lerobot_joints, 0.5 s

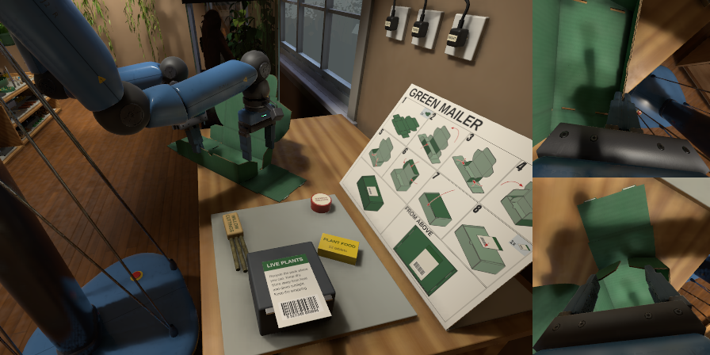R joints -12 15 84 0 -100 -94, 518 -126 840, 0 0 -100, -96 -28 0, 80. L joints -27 -5 104 11 -89 138, 383 9 821, 6 -25 -97, -94 -34 3, 3. Torso joints 725. Base. Camera 180 -774 1239, 40 72 -56, 86 -50 -3
{"right_j1.pos": -11.7, "right_j2.pos": 14.9, "right_j3.pos": 84.4, "right_j4.pos": -0.2, "right_j5.pos": -99.6, "right_j6.pos": -94.5, "right_grip.pos": 85, "left_j1.pos": -27.5, "left_j2.pos": -4.6, "left_j3.pos": 103.6, "left_j4.pos": 11.1, "left_j5.pos": -89.1, "left_j6.pos": 138.4, "left_grip.pos": 3, "t1.pos": 724.8, "forward.pos": 0.0, "left.pos": 0.0, "turn_left.pos": 0.0}

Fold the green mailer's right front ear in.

{"right_j1.pos": -11.6, "right_j2.pos": 13.4, "right_j3.pos": 84.0, "right_j4.pos": -0.1, "right_j5.pos": -98.3, "right_j6.pos": -94.7, "right_grip.pos": 85, "left_j1.pos": -27.1, "left_j2.pos": -4.5, "left_j3.pos": 103.1, "left_j4.pos": 11.6, "left_j5.pos": -89.0, "left_j6.pos": 138.1, "left_grip.pos": 0, "t1.pos": 724.3, "forward.pos": 0.0, "left.pos": 0.0, "turn_left.pos": 0.0}
